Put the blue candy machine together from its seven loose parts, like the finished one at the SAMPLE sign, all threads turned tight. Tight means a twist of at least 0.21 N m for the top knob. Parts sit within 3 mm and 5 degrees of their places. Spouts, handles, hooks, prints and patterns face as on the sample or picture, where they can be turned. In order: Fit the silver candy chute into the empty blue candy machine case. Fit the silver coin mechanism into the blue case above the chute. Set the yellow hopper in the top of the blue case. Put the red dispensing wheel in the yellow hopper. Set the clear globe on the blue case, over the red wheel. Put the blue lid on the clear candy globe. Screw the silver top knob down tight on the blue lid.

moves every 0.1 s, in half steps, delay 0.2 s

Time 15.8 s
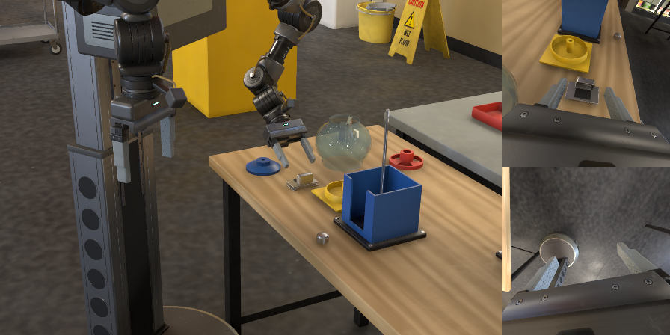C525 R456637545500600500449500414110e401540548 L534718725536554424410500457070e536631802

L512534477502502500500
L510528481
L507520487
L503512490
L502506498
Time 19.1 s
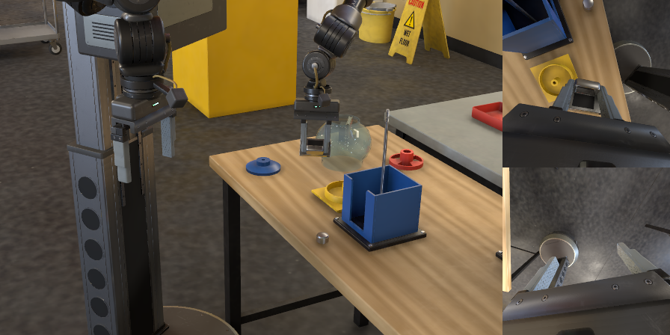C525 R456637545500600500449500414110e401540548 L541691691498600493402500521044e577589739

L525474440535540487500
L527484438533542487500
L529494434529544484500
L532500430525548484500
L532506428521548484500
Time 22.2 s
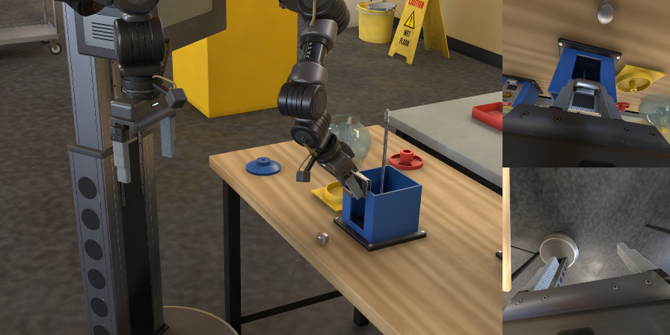C525 R456637545500600500449500414110e401540548 L560706652549584524458499591044e539605675

L500568500e472570518
L500558500e471560514
L500544500e475544510
L500532502e483530507
L500520500e490516505
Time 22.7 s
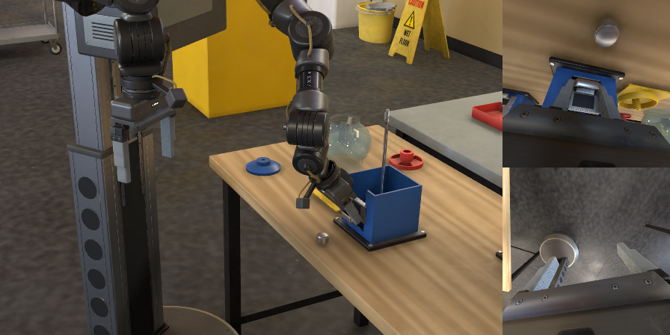C525 R456637545500600500449500414110e401540548 L560720653549584524458499591044e532621679

L500512500e494512506
L500504500
hold
hold
L500502502500500502518
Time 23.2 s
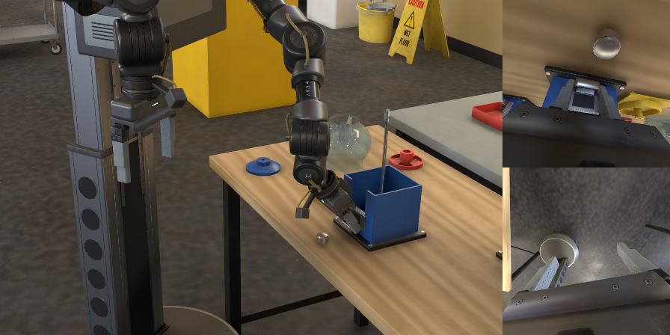C525 R456637545500600500449500414110e401540548 L560723653550583524459499591044e531623679

hold
hold
hold
hold
hold
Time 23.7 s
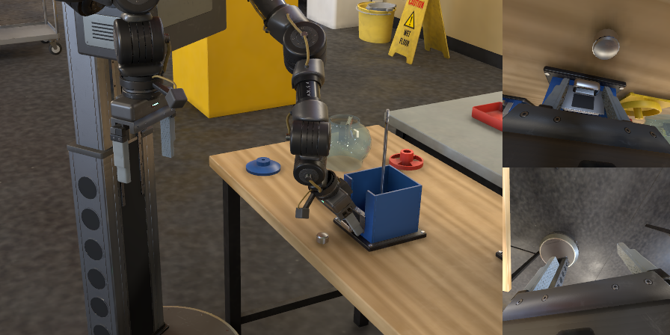C525 R456637545500600500449500414110e401540548 L560724653549584524459499591062e531623679

L498490498
L498478498
L494460500
L486446503498496502474
L465442513493484507500
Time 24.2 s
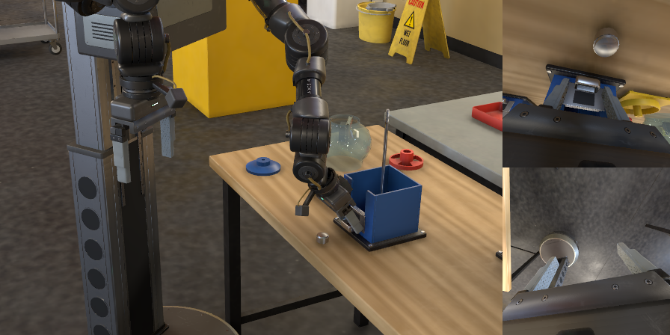C525 R456637545500600500449500414110e401540548 L559719653549584523458499591062e533621680

L445446532491470515500e555454520
L421458556484452525500e568448533
L410464575478438528500e579438544
L414470595476426524500e582436557
L431470609480420519500e579438566
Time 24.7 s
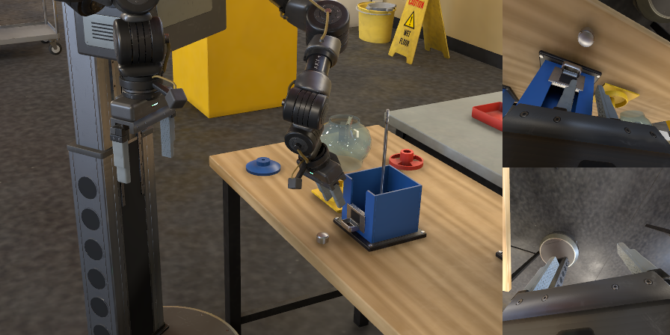C525 R456637545500600500449500414110e401540548 L545708661531592524435501576036e548609686

L458470625487414513500e579456589
L477468633491410507500e579474613
L493468640496406504500
L499468638498406502500
L503468639500406502500
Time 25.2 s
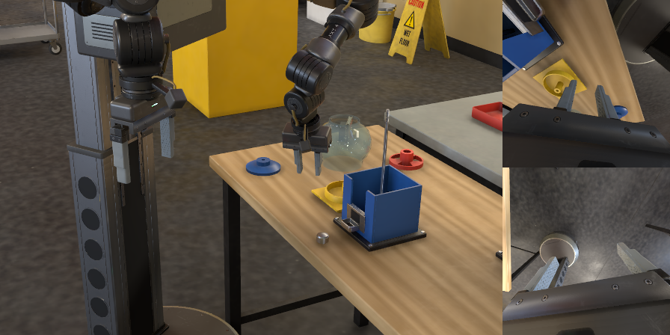C525 R456637545500600500449500414110e401540548 L536701689505597525402501517036e566600708

L503468637500408502500
L503468639500408502500
L503468637500408500500e513468694
L503466633500410500500e492464702
L503466633500410500500e467464716
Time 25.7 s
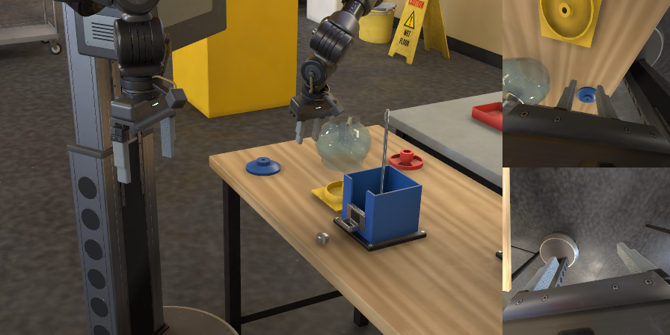C525 R456637545500600500449500414110e401540548 L536693722487597520417500445036e576595750

L505466635500408500500e438466724
L507468635500408500500e411462716
L512474629500410498500e390462698
L516480624500412494500e376462675
L527492615501412488500
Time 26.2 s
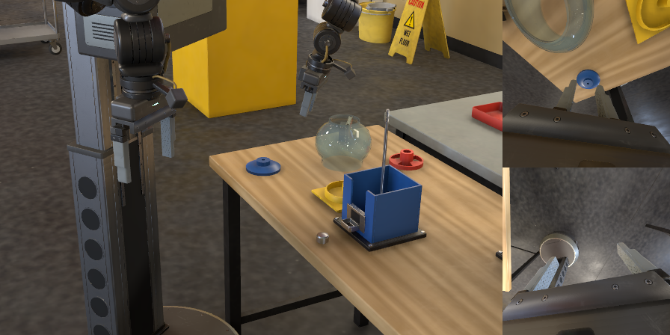C525 R456637545500600500449500414110e401540548 L539685756477597504484500401036e560586800

L540504607501412482500
L552522598506414474500
L565536591512414471500
L576552582523416468500
L586562577529418466500
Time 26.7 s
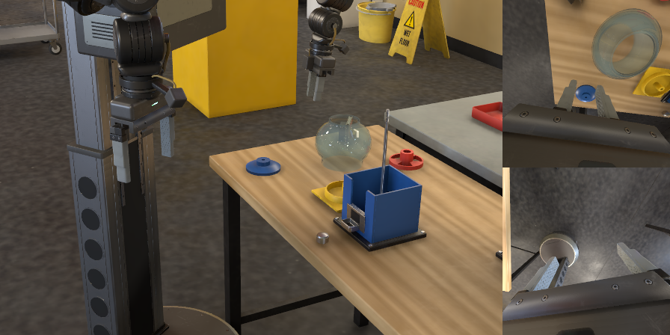C525 R456637545500600500449500414110e401540548 L548688778493600496547500412036e535581825

L593572570537420465500
L589576561541424469500
L578568548540436475500
L561556537533450483500
L542540525525464490500
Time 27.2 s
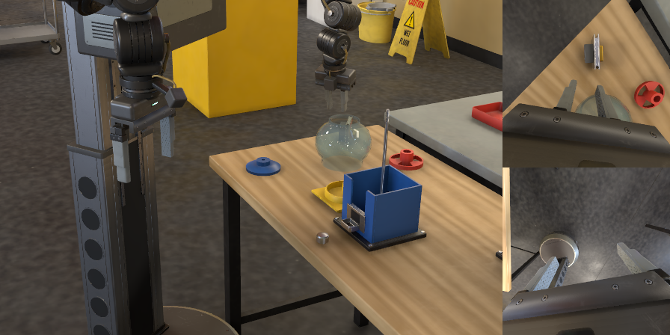C525 R456637545500600500449500414110e401540548 L568704794512596527591501458036e548589814

L525526516517476493500
L511510507510490497500
hold
hold
L500500500500500500500
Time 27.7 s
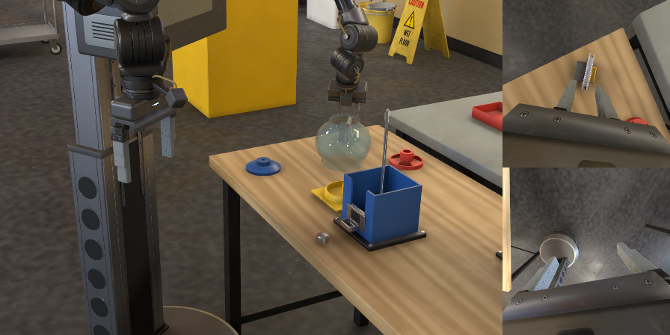C525 R456637545500600500449500414110e401540548 L574710798511591541597500476036e556595804

hold
L500504500
L500510502
L502522504
L501536508
L501538510
L501532508
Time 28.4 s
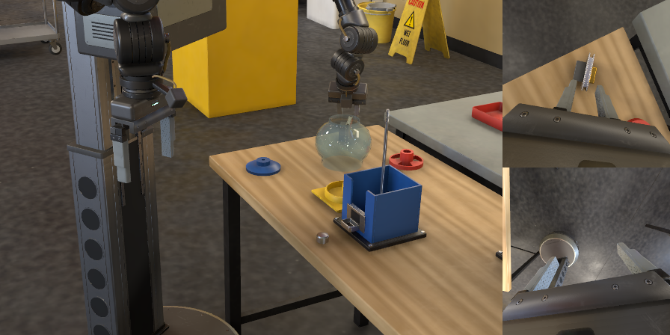C525 R456637545500600500449500414110e401540548 L575712799511591541597500476036e556598802

L502520506
hold
hold
hold
L500498500500500500464
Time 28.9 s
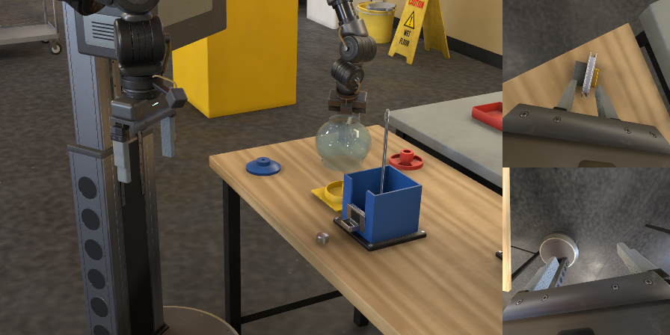C525 R456637545500600500449500414110e401540548 L575718800510591541597500476036e557600801

hold
L500500500
hold
hold
hold
L500498500
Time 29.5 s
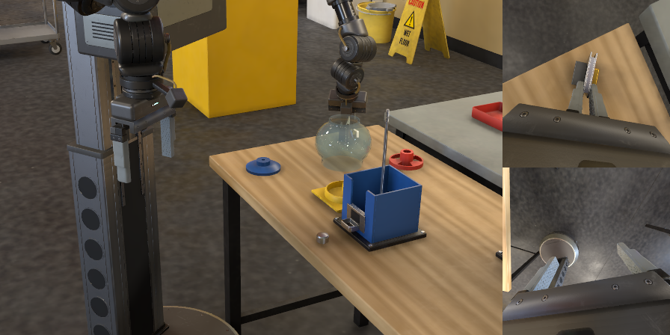C525 R456637545500600500449500414110e401540548 L575718800511591541597500476012e557600801

L500490500
L500478498
L500454494500502500500
L501432486500504500500e496458520
L503404466500508500500
L504388444502512500500
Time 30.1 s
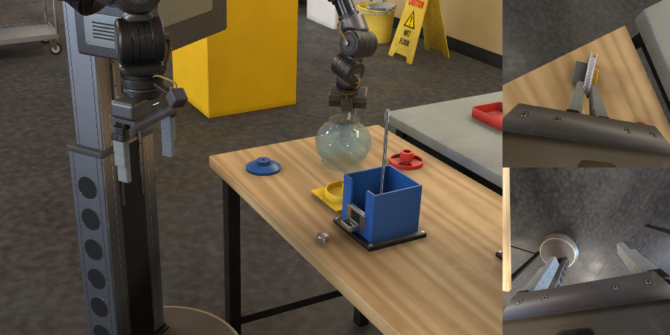C525 R456637545500600500449500414110e401540548 L575711799511591540597500474012e556596804

L506382426502520500500
L505388418502528500500
L503402410500538500500e526460474
L502418402500546500500e540456447
L499436392502556500500e554458428
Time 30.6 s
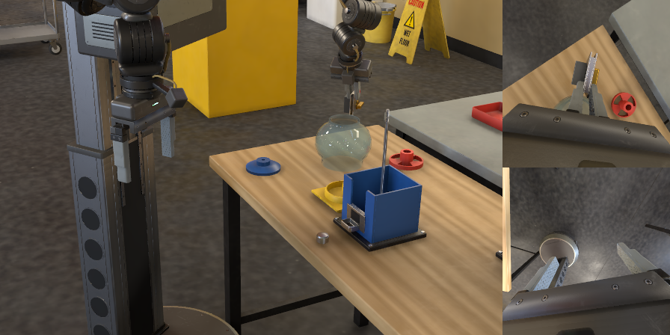C525 R456637545500600500449500414110e401540548 L576685783518591538590500457012e558585804

L495450381502566500500e559458412
L490468371502578500500e556474404
L489482363500586500500e548486403
L483496356500592500500
L480502350500598500500
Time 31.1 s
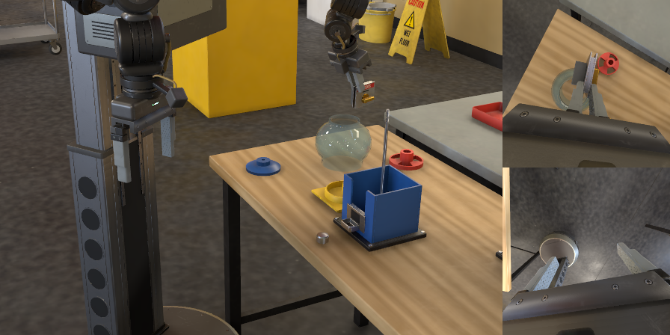C525 R456637545500600500449500414110e401539548 L575674754536591522553500415012e570578784

L478502348500600500500
L476506348500600500500
L474506345500602500500
L474504349500600500500
L472504349498600500500
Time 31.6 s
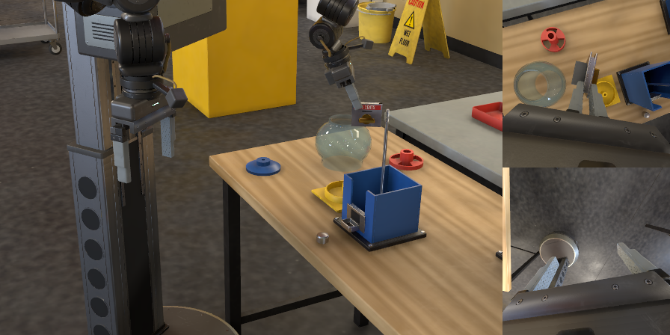C525 R456637545500600500449500414110e401540548 L569676715539591487466501406012e575583768

L472504349498602500500
L470504349498602500500e503524460
L472502349498596500500e509514439
L478502352498570500500e509510406
L483506356498538500500e507514386
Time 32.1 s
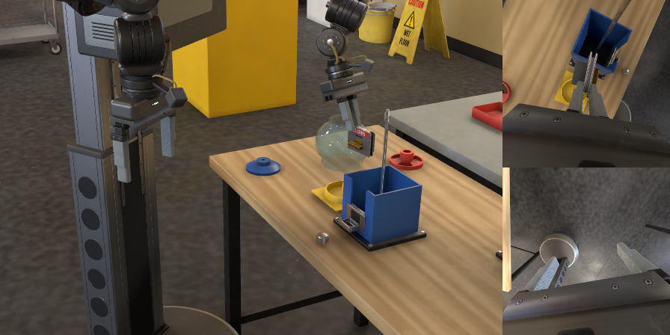C525 R456637545500600500449500414110e401540548 L562677683520591464412501453012e576590760

L493510387498500500500e499514388
L500514422498476500500
L505516462498476500500
L503514488
L502510502
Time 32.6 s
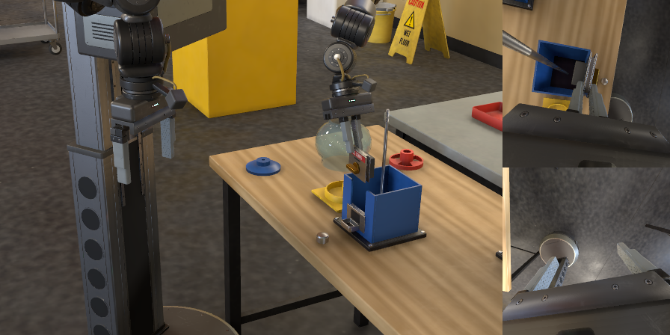C525 R456637545500600500449500414110e401540548 L560680659517591462409500459012e576593737

L502506504
hold
L500500500
hold
hold
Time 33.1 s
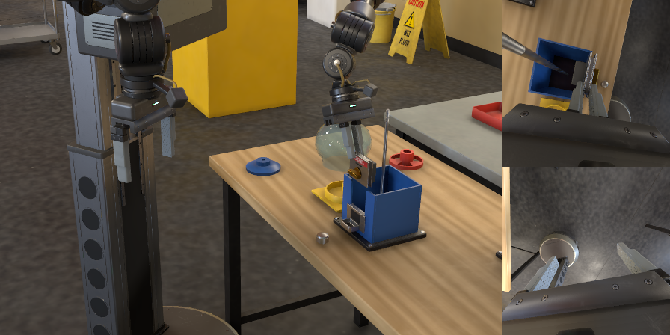C525 R456637545500600500449500414110e401540548 L561682659518591462409500458012e575595737

hold
L500504500
L500514498
L498530498
L500544500500498500500
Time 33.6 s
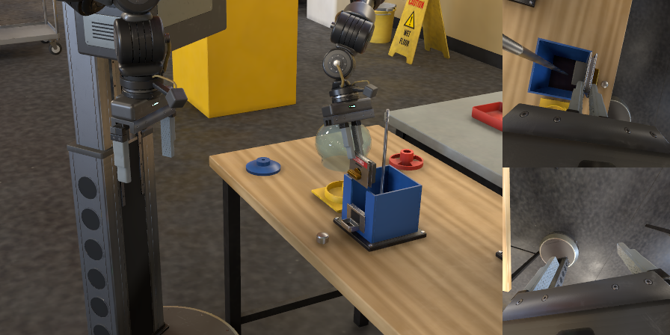C525 R456637545500600500449500414110e401540548 L561683659518591462409500458012e575596737

L500558502
L500566502
L498556502
L500540502
L500522500
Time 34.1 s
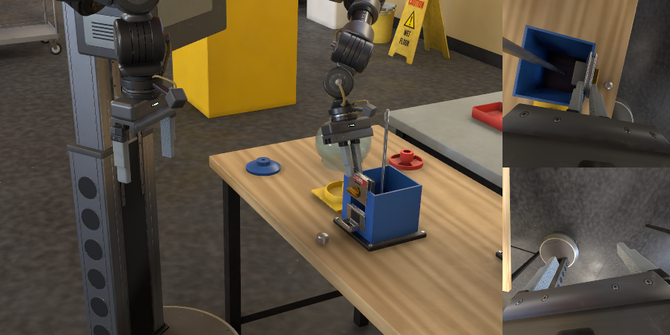C525 R456637545500600500449500414110e401540548 L561697659518591463410500457012e573605737

L500512500
L498504500
hold
hold
L500498500
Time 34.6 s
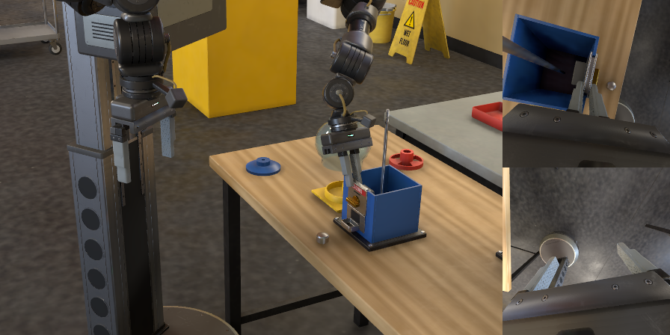C525 R456637545500600500449500414110e401540548 L561700659518591462410500457012e572608737

hold
L500498500500500500516
hold
hold
hold
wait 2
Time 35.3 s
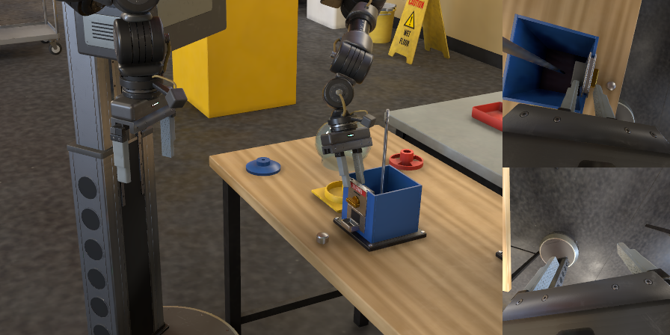C525 R456637545500600500449500414110e401540548 L561700659518591462410500457028e572607737

L500490500
L500476502500502500500
L499456508498504500500
L500446520496508500517e515460533
L500452552490518495500e513466583
L499468584483530493500
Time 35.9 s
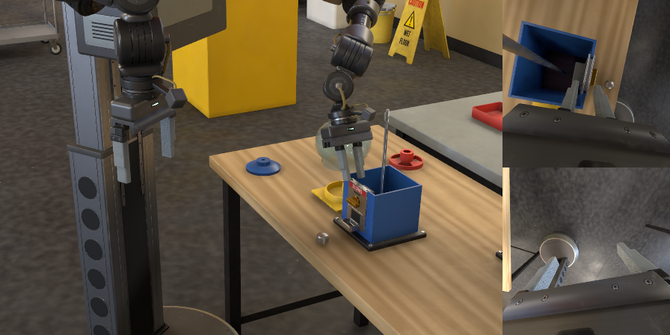C525 R456637545500600500449500414110e401540548 L560693660517591461409500459028e574603739

L500498606476544494500
L503522611470554496500
L510552605468566497500
L514572597466572499500
L517582590468576503500
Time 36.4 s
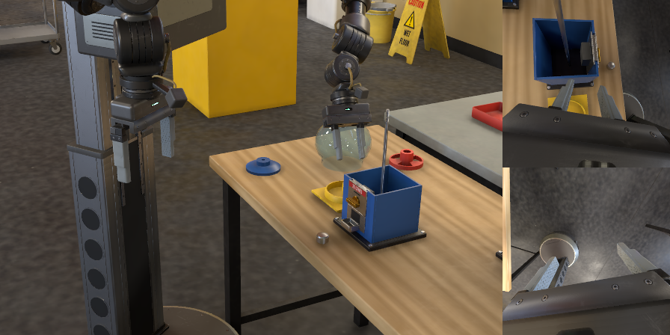C525 R456637546500600500449500414110e401540548 L561694683502581441400499495045e569603776

L515582585469574506500
L512570575473564508500
L505556563479552508500
L503538544487536507500
L502524528492522505500
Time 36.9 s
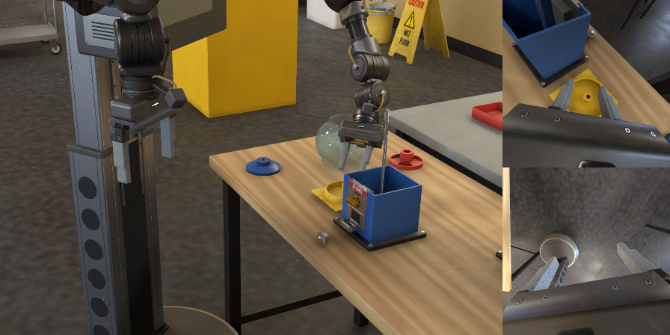C525 R456637545500600500449500414110e401540548 L564711701464565433412500548045e565611778

L501510512496510504500
hold
hold
hold
L498504498
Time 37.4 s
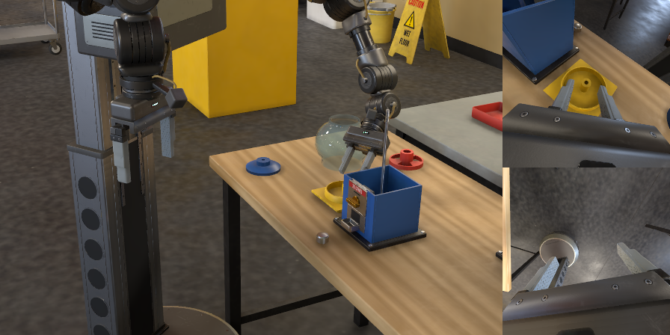C525 R456637545500600500449500414110e401539548 L565714705455561435418500557045e565614774

L496508496
L491516491
L489524487
L487532483500502498500
L487536481
L487532481
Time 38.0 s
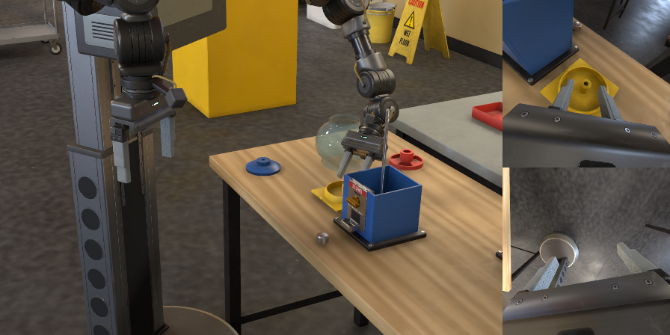C525 R456637545500600500449500414110e401539548 L563719703455561435418500557045e564618771

L489528485
L493518491
L494512496
hold
hold
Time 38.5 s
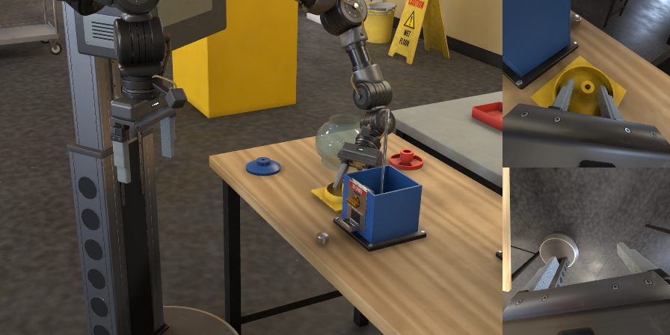C525 R456637545500600500449500414110e401539548 L560725700455562435418500557045e563623767

hold
L500500500502500500460
L500500500502500500460
L500500500500500500460
hold
hold
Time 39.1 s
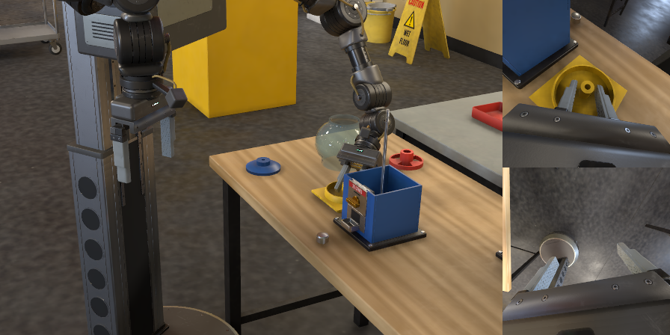C525 R456637545500600500449500414110e401539548 L560725700455562436418500557020e563623766

hold
L500498500
L500488500
L500474500
L502448498500502500500
L504422496500504500500
L507394493500506500500
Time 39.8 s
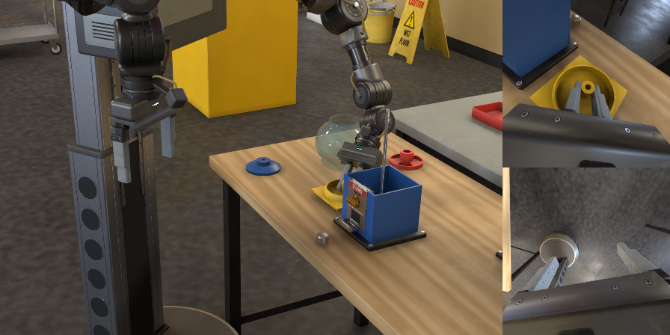C525 R456637545500600500449500414110e401540548 L560722700455562436418500557019e564620769

L507378491500508502500
L509366489500510502500
L511362487500512502500e520402524
L511362487500512500500e517402519
L511362487498512500500e511408519
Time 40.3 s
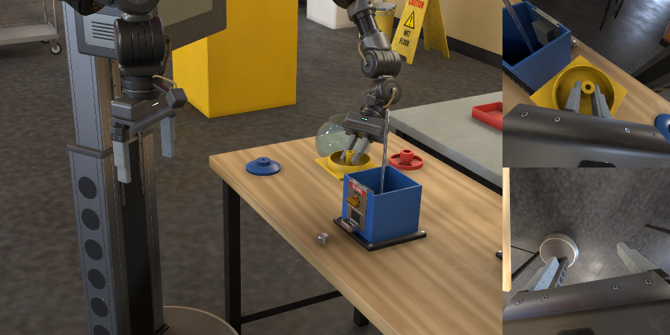C525 R456637545500600500449500414110e401539548 L562696698452562438421500562019e570599776

L511364487498510502500e509416515
L511364487500510502500e505420512
L512370481500510502500
L512378475500508500500
L515396461
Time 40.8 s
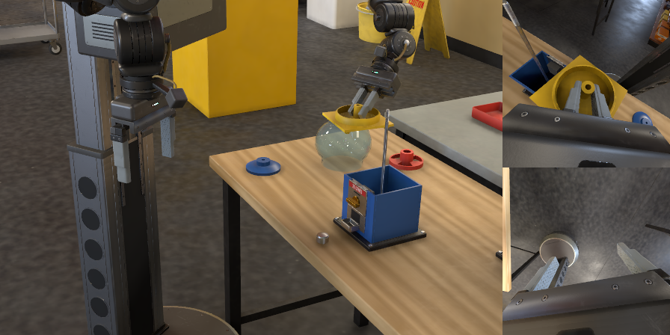C525 R456637545500600500449500414110e401539548 L565663695446562443427500568019e572578780

L518412445500500500500
L522436428500494502500
L527456412500488500500
L532480396498484500500
L533496388498480500500
